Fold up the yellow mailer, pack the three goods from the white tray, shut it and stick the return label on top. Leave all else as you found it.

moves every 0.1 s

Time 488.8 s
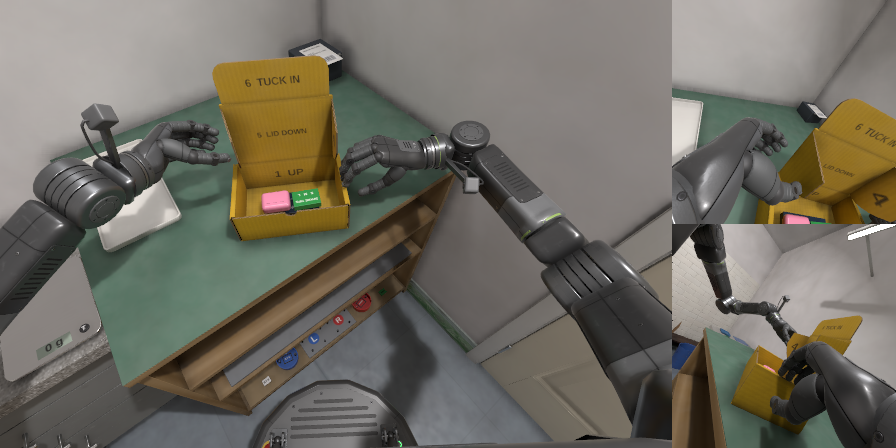C555 R511616356428568485432427495032t515523624i521570625m504571625r487570622l473572609e587601297 L446596363577545546552500414054t515489625i521420625m504420625r487419622l472417609e379601256 E498552

L483498487500477500500e519526493
Rm501479493 L484498487500478499500e520524498
Re505497500 L488499490500482499500e519520502
L493501495e514513505
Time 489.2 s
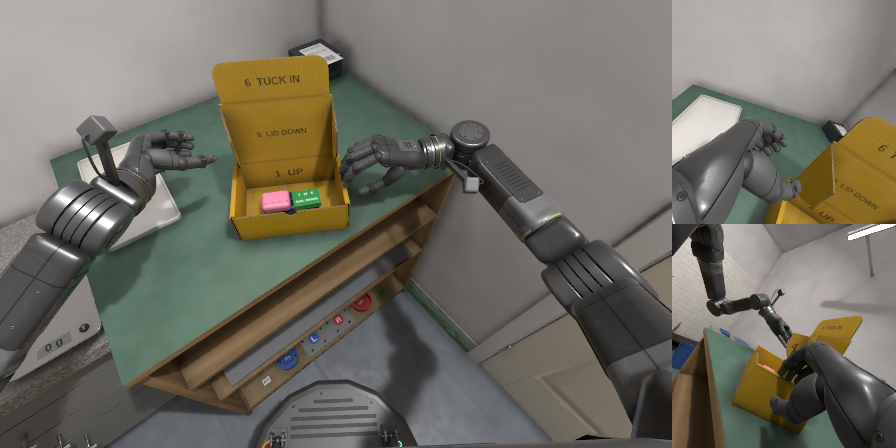C555 R511616356428568485432427495032t515523624i521570625m504570625r487570622l473572609e587601298 L440595358560544567575500433052t515487625i521420625m504420625r487419622l472417609e385609252 E498552

Le508506507
hold
hold
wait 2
L499503501
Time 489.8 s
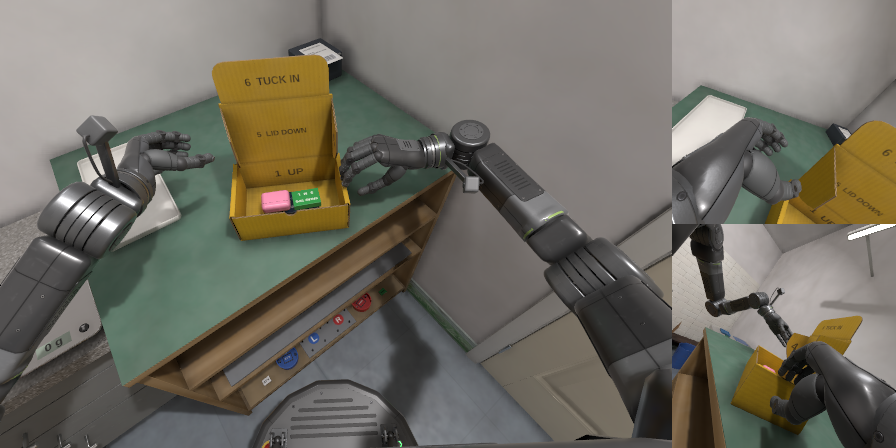C555 R511616356428568485432427495032t515523624i521570625m504570625r487570622l473572609e588600298 L439594358559544568576499435052t515487625i521420625m504420625r487419622l472417609e386609252 E498552

L499503502
hold
L499502501500499500500
hold
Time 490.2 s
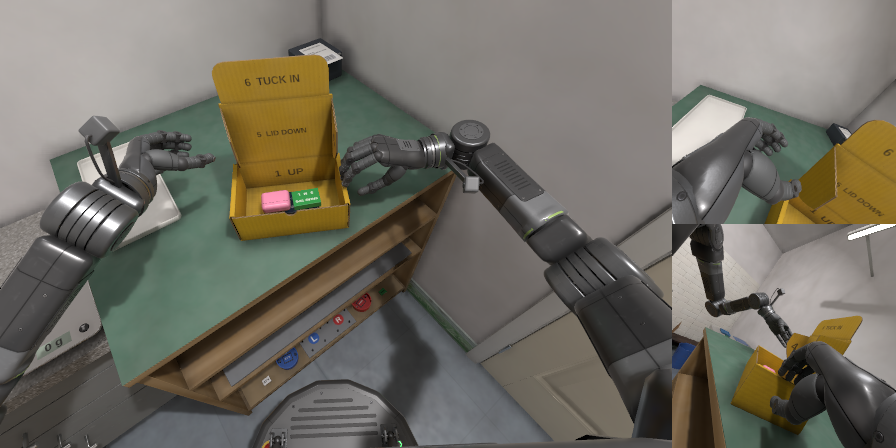C555 R511616356428568485432427495032t515523624i521570625m504570625r487570622l473572609e588600298 L439595358558544568576499435052t515487625i521420625m504420625r487419622l472417609e386610253 E498552

hold
L502484503498506511500t500497500i500503500m500502500r500503500l500504500
L505466505497512522500t500492500i500508500m500508500r500505500l500506500
L507455506497515528500t500497500i500501500m500501500r500506500
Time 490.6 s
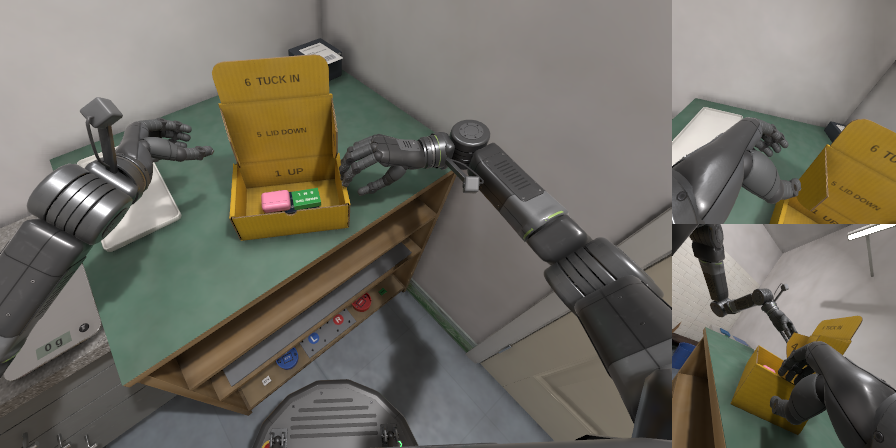C555 R511616356428568485432427495032t515523624i521570625m504570625r487570622l473572609e588600298 L441588359556553563571509430046t515484625i521423625m504423625r487422622l472421609e383604259 E498552

L508458505496515527500t501485497i500507499m500504499r500506500l500505500
L509457506496515527500t500497500i500504500m500503500l500505500e500459549
L510458506497514526500t500497500r500504500
L514462507497513524500t499501501i500502501m500504501
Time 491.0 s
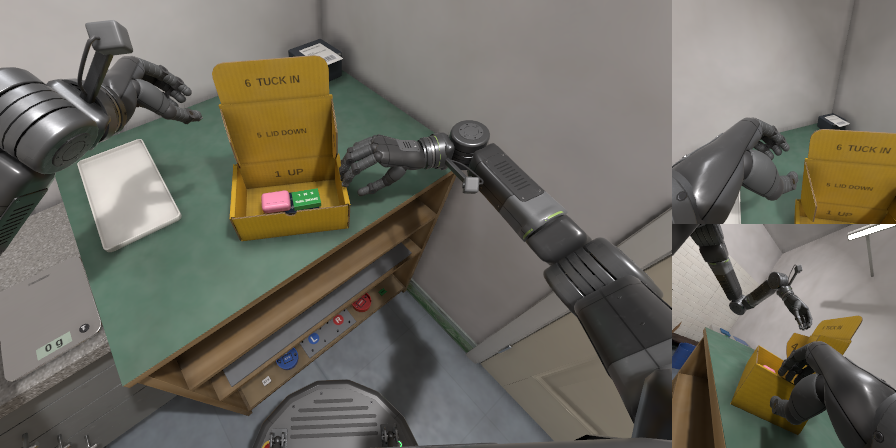C555 R511616356428568485432427495032t515523624i521570625m504570625r487570622l473572609e588600298 L444574361545573551551526418034t516476624i521428625m504427625r487428622l472426609e381588276 E498552

L520468508497511522500t500492499i500504500m500502500
L527475511498507519500t502478494i500511497m500505498
L532481513498504516500t500501500i501500500m500501500
L537486515498502514500i500497501
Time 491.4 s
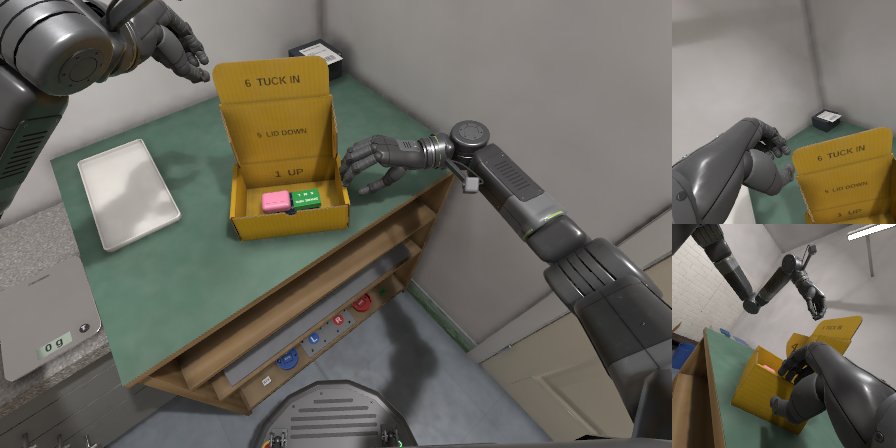C555 R511616356428568485432427495032t515523624i521570625m504570625r487570622l473572609e588600298 L454561365525587543529535411015t516464621i521436624m504431624r487430622l472427609e390577294 E498552

L538490516498501512500
L532496514499501509500i500498500
L522503512500500506500
L511511510500500503500
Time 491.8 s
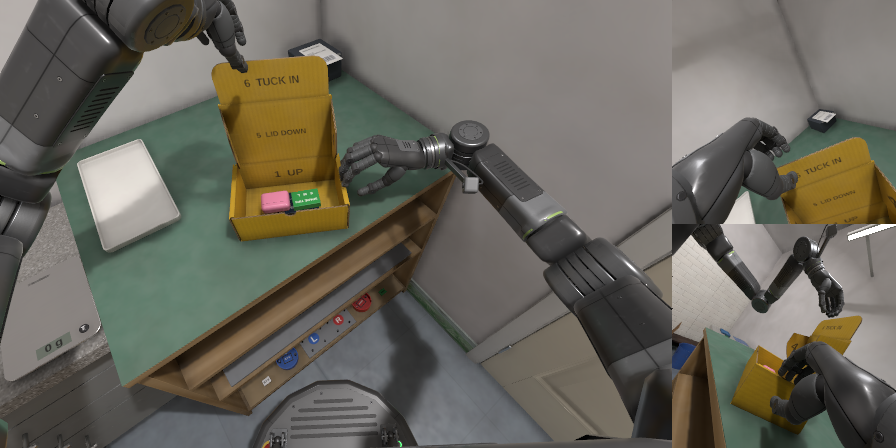C555 R510616356428568485432427495032t515523624i521570625m504570625r487570622l473572609e587600298 L466558369514590541523537410030t515476624i521431625m504430625r487430622l472427609e403571305 E498552

Rm501479493 L505517509e510502505
L501520509
L500519508
L500512505
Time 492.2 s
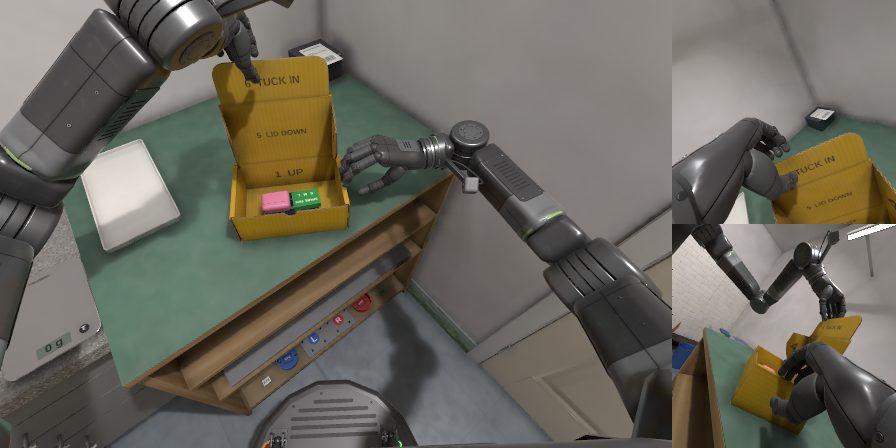C555 R511616356428568485432427495032t515523624i521570625m505570625r487570622l473572609e588600298 L469565374512591540522537410031t515476624i521430625m504430625r487430622l472427609e404573304 E498552

hold
hold
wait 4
L499500499
hold
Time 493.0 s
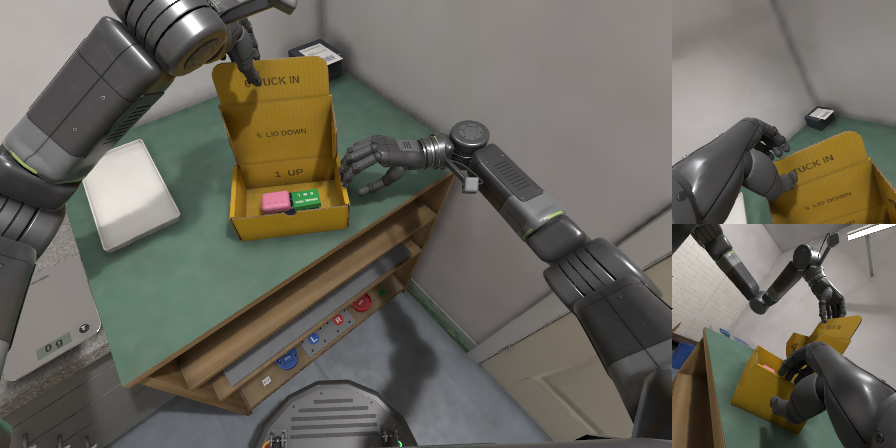C555 R511616356428568485432427495032t515523624i521570625m505570625r487570622l473572609e588600298 L469566374512591541522537410031t515476624i521430625m504430625r487430622l472427609e404574304 E498552

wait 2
Lt500498500i500502500m500503500r500503500l500503500
Lt500496500i500504500m500505500r500505500l500505500
Li500504500m500505500r500505500l500505500
Lt500496500i500504500m500505500r500505500l500505500
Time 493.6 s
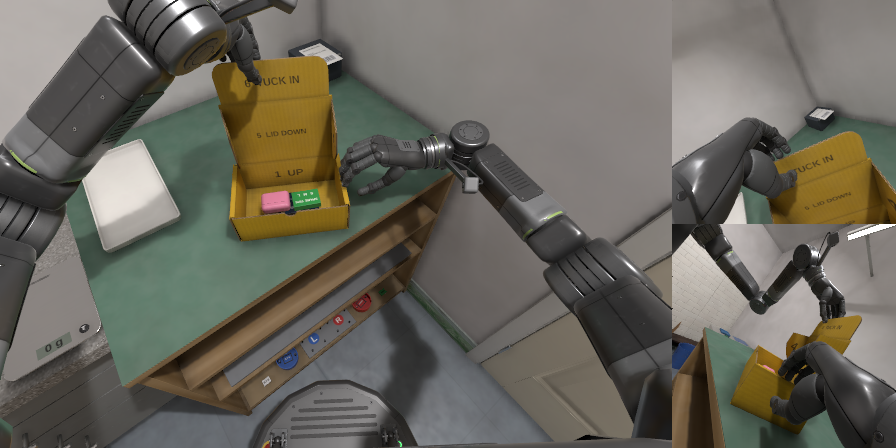C555 R511616356428568485432427495032t515523624i521570625m505570625r487570622l473572609e588600298 L469566374512591541522537410024t515473624i521434625m504434625r487434622l472432609e404574304 E498552

Lt500497500i500504500m500505500r500505500l500505500
Lt500497500i500504500m500505500r500506500l500505500
Lt500497500i500505500m500505500r500506500l500505500
Lt500497500i500505500m500505500r500506500l500505500
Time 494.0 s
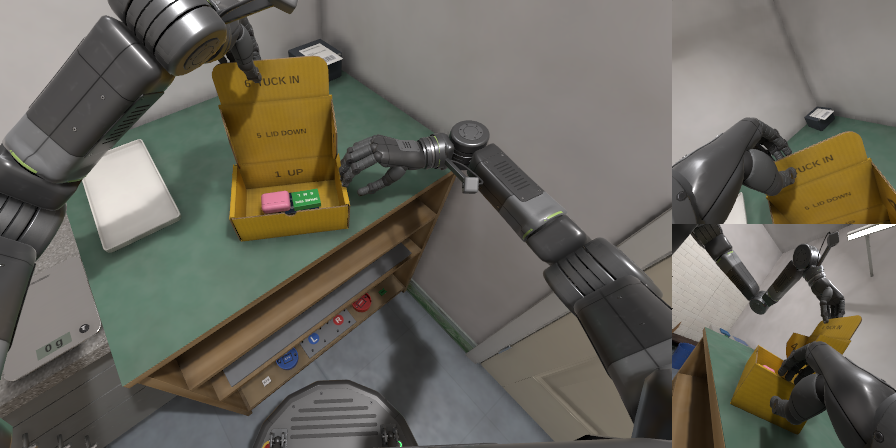C555 R511616356428568485432427495032t515523624i521570625m505570625r487570622l473572609e588600298 L469566374512591541522537410016t515470624i521438625m504440625r487440622l472437609e404574304 E498552

Rm500479493 Lt500496500i500505500m500505500r500506500l500505500
Lt500496500i500505500m500505500r500506500l500505500
Lt500496500i500505500m500505500l500505500
Lt500501500i500505500m500505500l501500500
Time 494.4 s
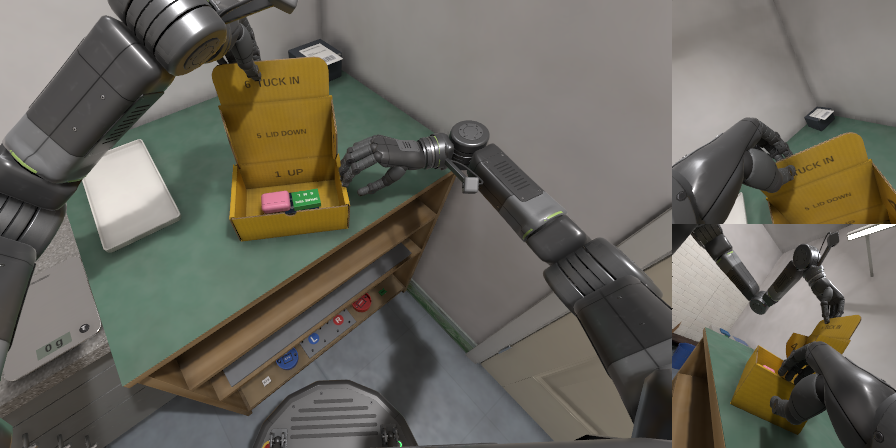C555 R511616356428568485432427495032t515523624i521570625m504570625r487570622l473572609e588600298 L469566374512591541522537410006t515466624i521445626m504447626r487448622l472443609e404574304 E498552

Lt500499500i500503500m500501500r500503499l501501500
Lt501489497i499504498m500502498r500504499
Lt502479493i499508496m500503497
Lt503474489i499510495m501505497r501504498l500502499
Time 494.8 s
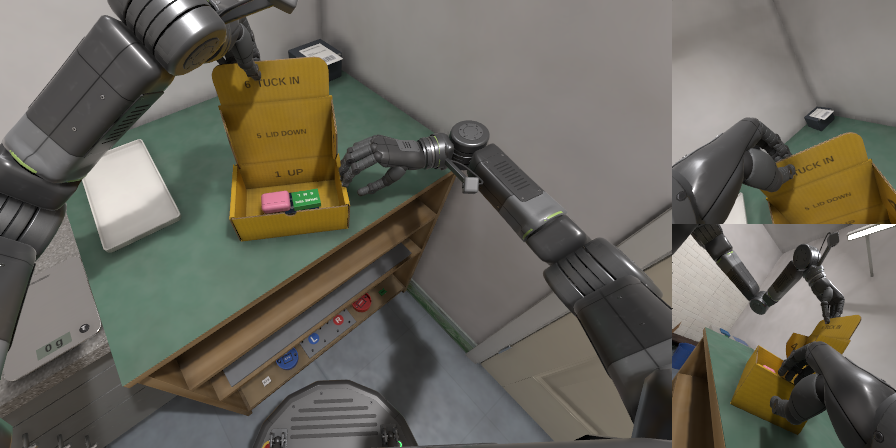C555 R511616356428568485432427495032t515523624i521570625m504570625r487570622l473572609e588600298 L469566374512591540522537410000t515464624i521450624m504449624r487448622l472443610e404574304 E498552

Lr502506497
Li499510496m501506497l501503499
Lt502477491m500507497
Lr501505497
Lm500506497
Rm500480493 Lt503476490
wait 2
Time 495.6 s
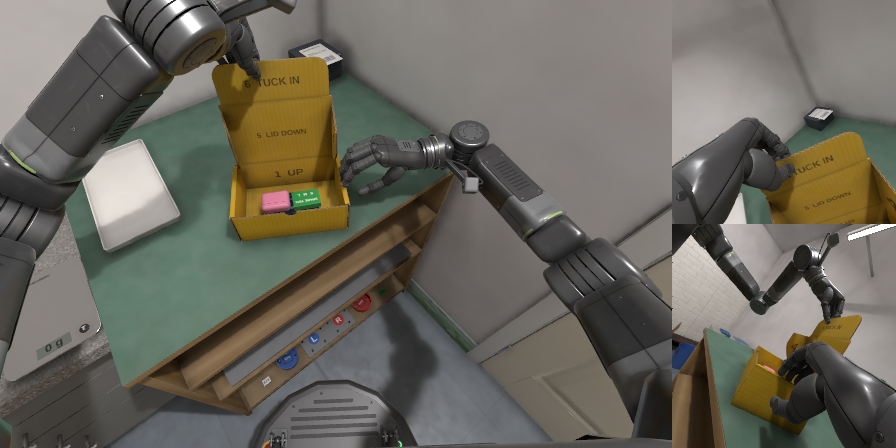C555 R510616356428568485432427495031t515523624i521570625m503570625r487570622l473572609e588600298 L469566374513591540522537410000t515463624i520450624m504449625r488448622l472443609e404574304 E498552

L498503498507501501500
L499506494513503502500
R499513499 L500510488516505504500
L500515486514506505500
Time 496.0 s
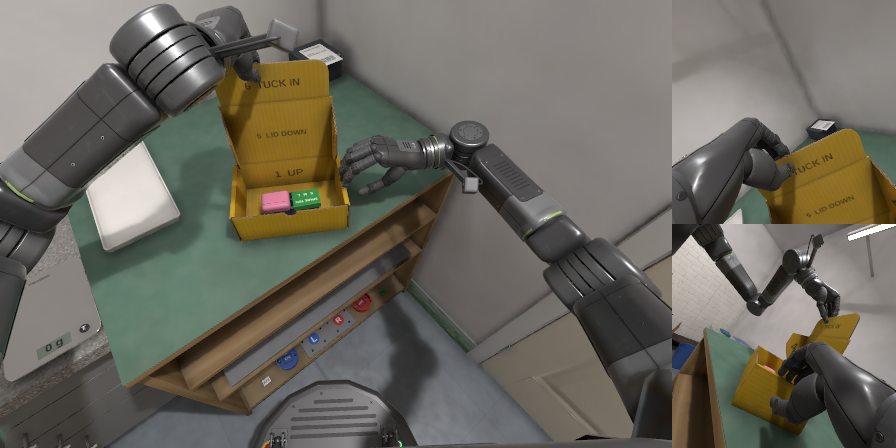C555 R510616356428568485432427495031t515523624i521570625m503570625r487570622l473572609e587600298 L470566372512584553517550415000t516462624i520449625m504449625r488449621l472444609e400577301 E498552

L500521486513505506500t502478491i500511495r500504498
L500525488513504506500t501480492i500513494m500508496
L501530490512503507500t501480491i500513494m500507496r501503499l500501500
L500534493512503507500
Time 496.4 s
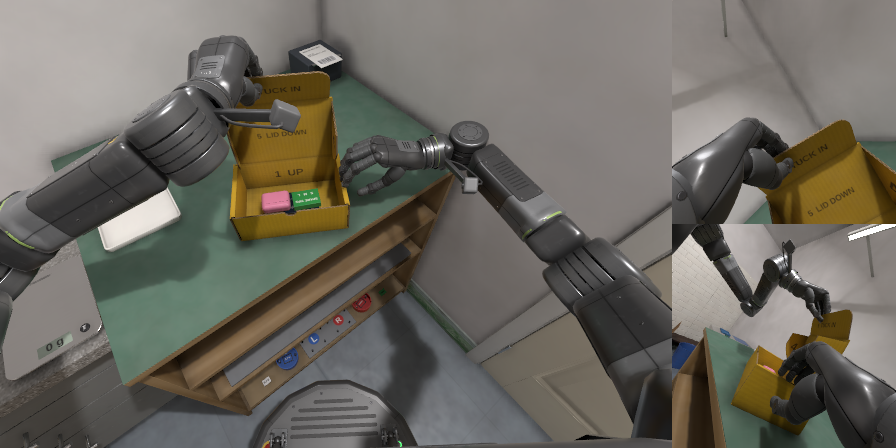C555 R510616357428568486432427495031t515523624i521570625m503570625r487570622l473572609e587600299 L470570367510572568506568427000t517456621i521444626m503446626r487446622l473444609e394583295 E498552

L500537497512502507500e499521488
L500534499514501506500e502521489
L500529499516500506500t501480491i499514494m502509496r500504498l500501500e505522490
L500529499516499506500i499513495r500503499e507523490
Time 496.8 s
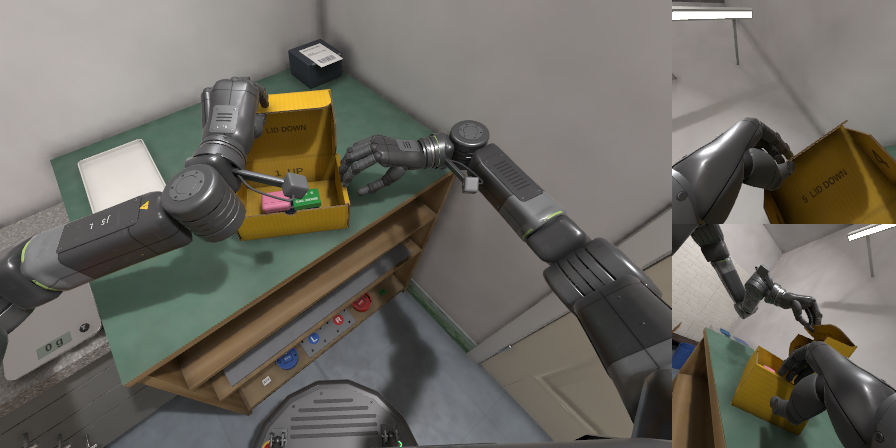C555 R510616356428568485432427495031t515523624i521570625m503570625r487570622l473572609e588600298 L470579365505556582497583444000t517460623i522445625m503445626r488447622l473445609e391591287 E498552

L500529500516499506500
L500529501514499506500
L501525501508500504500
Li497515493m501512495r501505498l500501500
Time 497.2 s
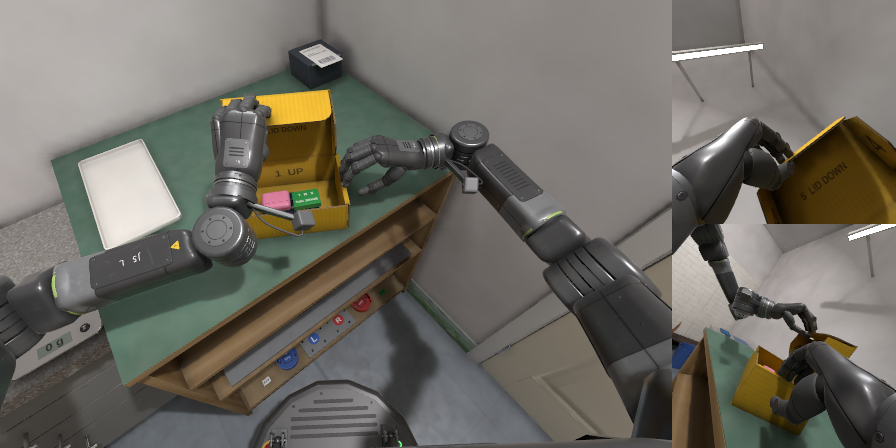C555 R511616357428568485432427495031t515523624i521570625m503570625r487570622l473572609e588600298 L470584365499535594491593465003t518461623i522443626m504442627r487446623l473445609e392597283 E498552

Rm502481493
Rm502481494
hold
Lt501481492i500514495m500513495r500505498l500501500
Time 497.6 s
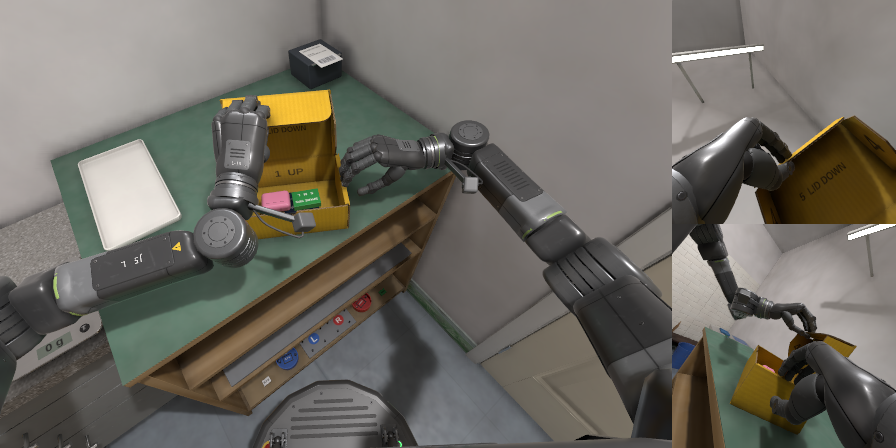C555 R511616357428568486432427495031t515523624i521570625m505570625r487570622l473572609e587600298 L471585365499535594490593465003t516461623i520443626m504441627r488446623l473446609e392598282 E498552

L499508499493501499500t501491497i500507498m500506498r500502499
L500503495490501497500t501500500i500499500m500500499r501500500l500499500
L500497492489501495500t501501500m501499500r501499500l500498500
L500492491490501494500t500501499i500499499m500499499r500499500l500497500
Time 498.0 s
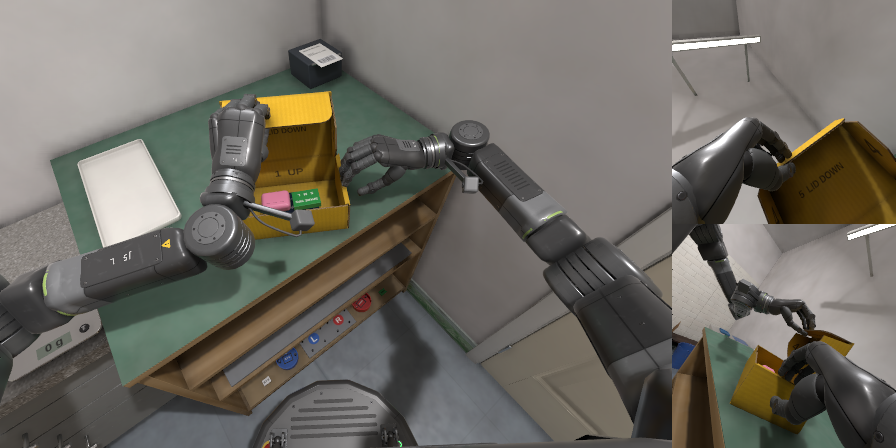C555 R511616357428568485432427495031t515523624i521570625m505570625r487570622l473572609e588600298 L471583362502543590493590457008t517463624i520441626m504440627r488444623l473446609e391597282 E498552

L499487490491501494500i500499500m500498500r500498500l500497500
L499485489492500495500t500503500i500496500m500496500r500496500l500496500
L498484486493500496500t499510501i500490500m500491499r500489499l500491500e507493513
L498483484495500496500t499515501i501484499m500488499r500485499l500484500e507493513
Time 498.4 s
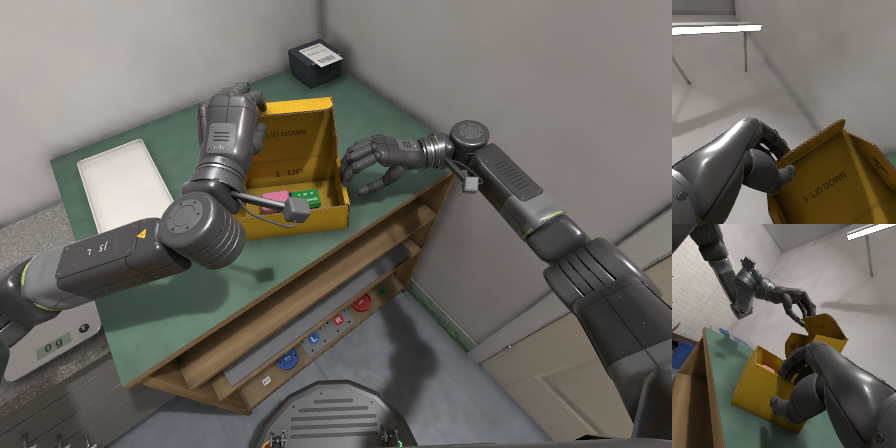C555 R511616357428568485432427495032t515523624i521570625m505570625r487570622l473572609e587600298 L471577356506552585499585448020t516469624i520434626m504434626r487436622l473438609e391594284 E498552

L497481481496499496500t499519501i501484500m500487499r501485498l499481500e508495513
Rm499481493 L497481479497499497500t499515500i501488500m500488499r500486499l499483500e510497512
L497486483r500491500l500489500e510499511
L497494492500500499500i500498500e509501509
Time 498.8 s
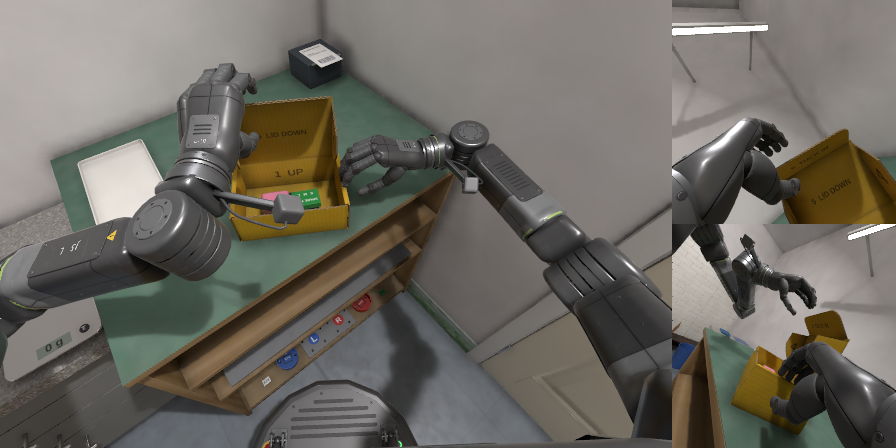C555 R510616356428568485432427495031t515523624i521570625m503570625r487570622l473572609e587600298 L471570349507555584502584445051t515486624i521420625m504420625r488420622l473418609e391591286 E498552

L498501500m500499500e510502508
Rm501481494
hold
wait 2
L498502502
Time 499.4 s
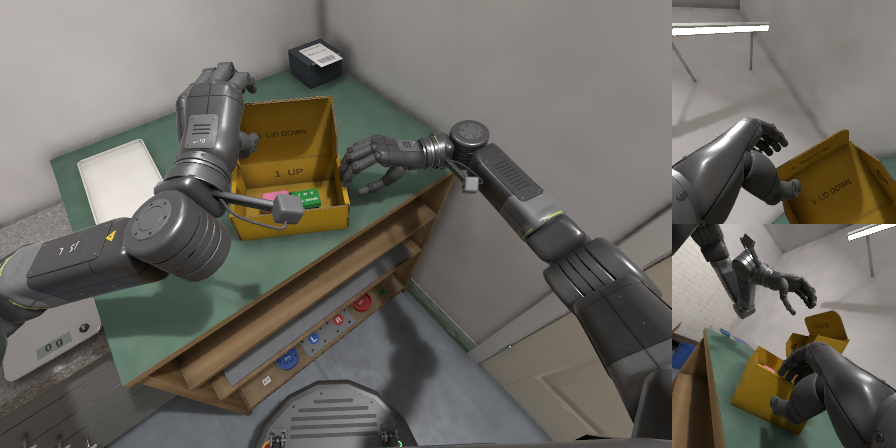C555 R510616356428568485432427495031t515523624i521570625m504570625r487570622l473572609e588600298 L471570349507554584503584445052t515487624i521419626m504419625r488419622l473417609e391591286 E498552

hold
hold
hold
L505493513490500501500
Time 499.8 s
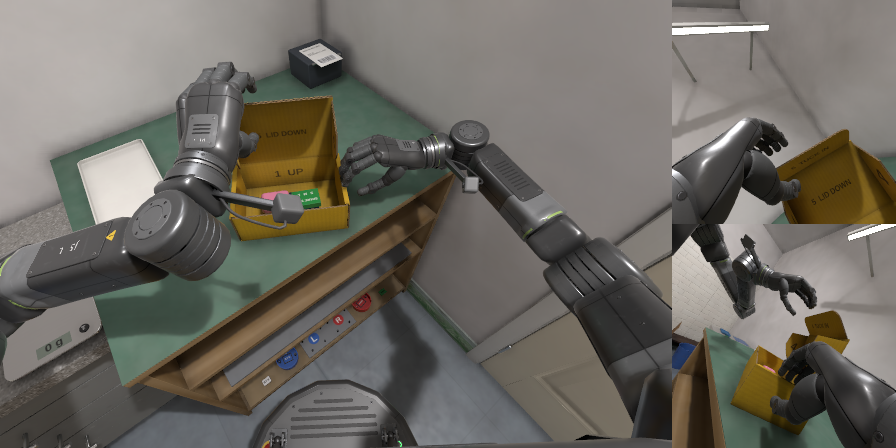C555 R511616356428568485432427495031t515523624i521570625m504570625r487570622l473572609e588600298 L471570349507555583502583444052t515487624i521419626m504419625r488419622l473417609e391591286 E498552

L512484524481500502500
L517478530476501503500
L517481529476502504500e541465544
Rm501481494 L513484528476502503500e537465537
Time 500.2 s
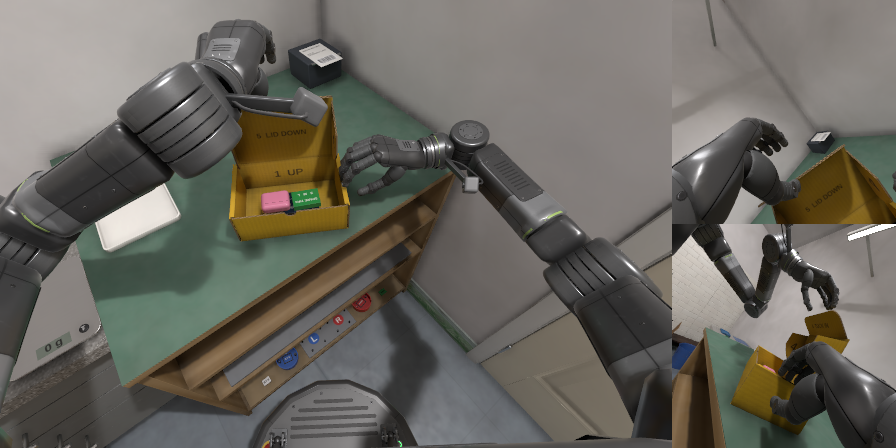C555 R510616356428568485432427495032t515523624i521570625m504570625r487570622l473572609e587600298 L478563360505579561498561421052t515487624i521419626m504419625r488419622l473417609e402581301 E498552

L508491527478501503500
L503500526481501502500
L499507525482501502500
L496510525483501502500
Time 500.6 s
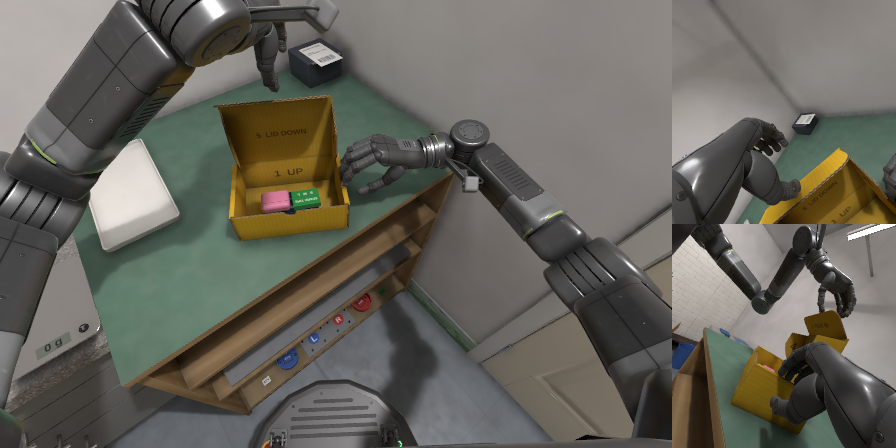C555 R510616356428568485432427495032t515523624i521570625m505570625r487570622l473572609e587600298 L479563369503593536495536407052t515487624i521419626m504419625r488419622l473417609e410572308 E498552

L495512523484501502500
L498516509487501501500
L500520494490500501500
L501521483493500501500
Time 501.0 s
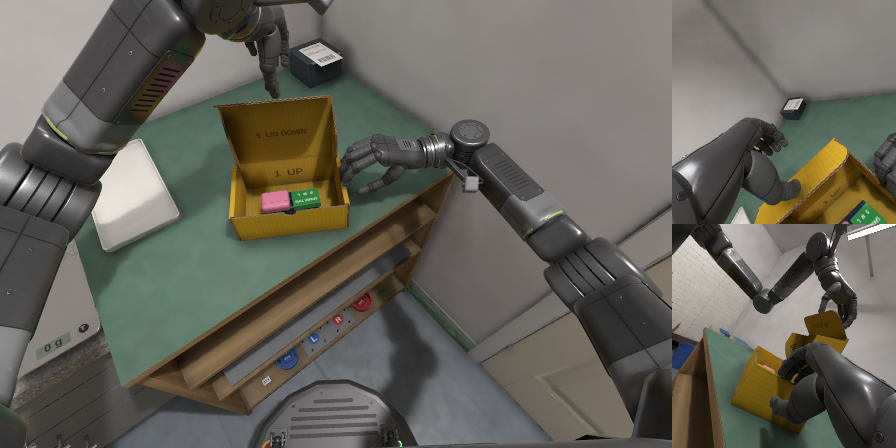C555 R510616356428568485432427495032t515523624i521570625m505570625r487570622l473572609e587600298 L479570371501598519494519402052t515487624i521419626m504419625r488419622l473417609e414571310 E498552

L502519479494500500500
L502518478495500500500
L502518478495500500500
L502519479496500500500
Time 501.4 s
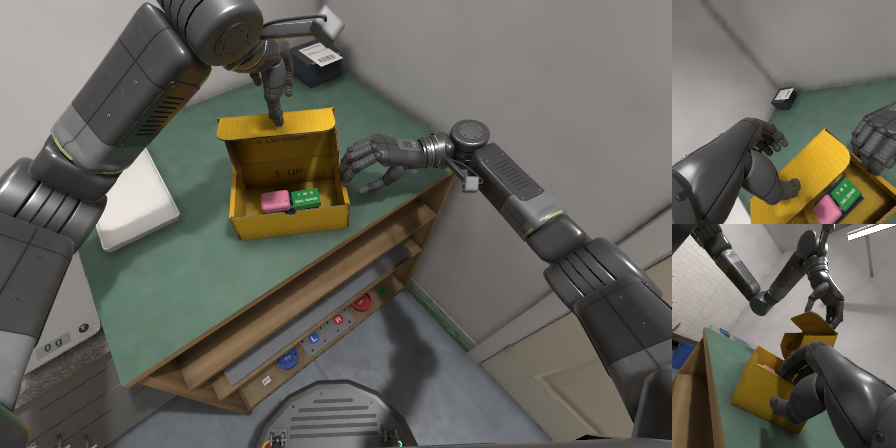C555 R510616356428568485432427495032t515523624i521570625m505570625r487570622l473572609e587600298 L480576362501599512494513401051t515485624i521419626m504419625r488419622l473417609e414575309 E498552

L502520479496500500500e505507499
L501522482t500502501
Rm499481493 L501524484
L501528485501500500500
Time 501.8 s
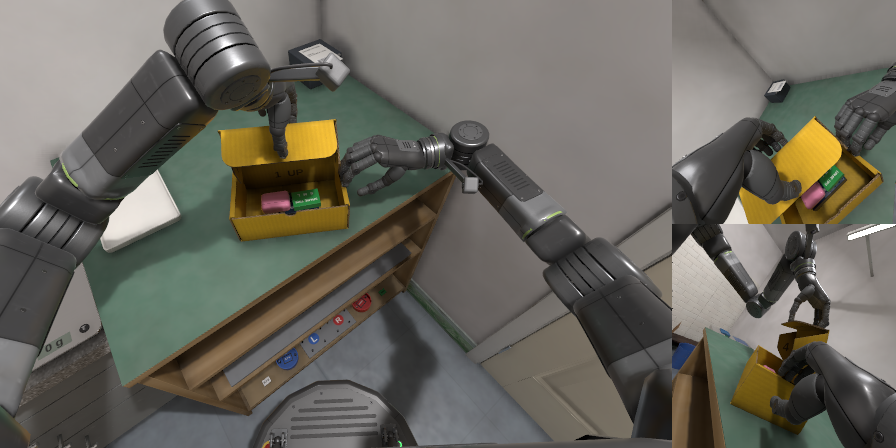C555 R510616356428568485432427495031t515523624i521570625m504570625r487570622l473572609e587600298 L481585355501599510494510401054t515488625i521418626m504419625r488419622l473417609e412580306 E498552

L500528487503500500500
L500529491509500500500r500501500l500501500
Rm501482494 L499531494514500499500t500491499i500504500m500502500r500505500l500505500
L498532496515500499500
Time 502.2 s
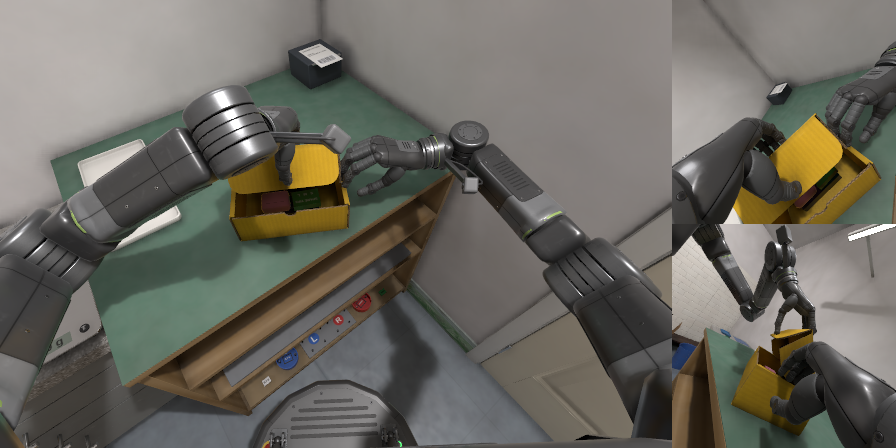C555 R510616356428568485432427495031t515523624i521570625m502570625r487570622l473572609e587600298 L482594351501598521494521403055t515489625i521418626m504420625r488421622l473419609e408588301 E498552

L498532497514500499500
Rm502482494 L499531494515500499500i500505500e495520485
L500529490516500499500t500494500i500504500e496519484
L503520488507500500500
